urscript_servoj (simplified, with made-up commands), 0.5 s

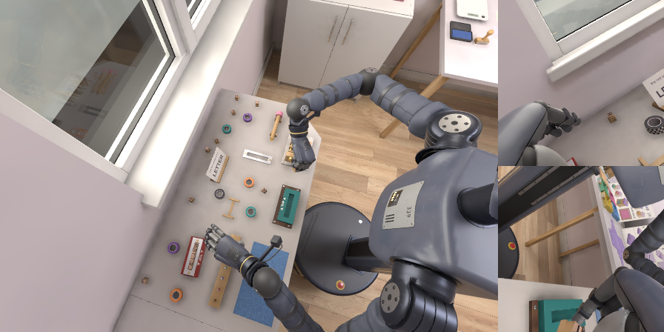R joints 61 42 -66 106 114 -81 -99, 404 -72 912, 12 37 -92, -87 49 8, 4, tips 15 32 124, 16 57 126, 6 45 63, -10 42 56, -22 42 51. L joints 3 36 1 127 32 -63 25, 520 261 913, 36 -22 -91, -93 1 -37, 96, tips 15 12 123, 21 -106 124, 4 -106 125, -13 -107 122, -28 -104 102. Torso joints 662. Base. Camera 407 282 1720, 18 -32 -93, -90 -44 -2
right: servoj([1.0711, 0.7367, -1.1530, 1.8527, 1.9839, -1.4098, -1.7358])
right: rq_move(245)
right: set_thumb([0.015, 0.032, 0.124])
right: set_index([0.016, 0.057, 0.126])
right: set_middle([0.006, 0.045, 0.063])
right: set_ring([-0.010, 0.042, 0.056])
right: set_little([-0.022, 0.042, 0.051])
left: servoj([0.0437, 0.6197, 0.0128, 2.2205, 0.5564, -1.1061, 0.4348])
left: rq_move(0)
left: set_thumb([0.015, 0.012, 0.123])
left: set_index([0.021, -0.106, 0.124])
left: set_middle([0.004, -0.106, 0.125])
left: set_ring([-0.013, -0.107, 0.122])
left: set_little([-0.028, -0.104, 0.102])
set_torso([0.662])
set_base([0.000, 0.000, 0.0000])

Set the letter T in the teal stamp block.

right: servoj([1.0966, 0.3719, -1.2812, 1.6122, 1.9390, -1.6980, -2.1042])
right: rq_move(255)
right: set_thumb([0.017, 0.044, 0.121])
right: set_index([0.018, 0.046, 0.121])
left: servoj([0.0447, 0.6200, 0.0126, 2.2219, 0.5562, -1.1075, 0.4356])
set_base([0.000, 0.000, 0.0003])
